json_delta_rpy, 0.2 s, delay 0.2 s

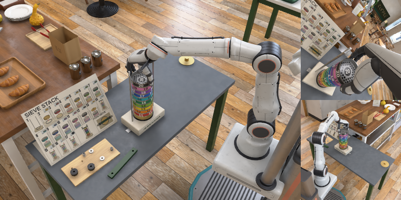R 645 91 318, -3 -17 -99, 98 -19 0, 100, tips 21 5 176, 34 126 178, 9 127 178, -14 61 79, -31 59 72. Base. Camera 7 1006 1303, 38 -59 -72, -84 -54 0

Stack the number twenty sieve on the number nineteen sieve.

{"arm": {"position": {"x": 0.1, "y": -3.4, "z": 15.0}, "grip": 0.78, "thumb": {"thumb_x": 0.0, "thumb_y": -2.3, "thumb_z": 0.0}, "index": {"index_x": 0.0, "index_y": 1.2, "index_z": 0.0}, "middle": {"middle_x": 0.0, "middle_y": 1.2, "middle_z": 0.0}}}
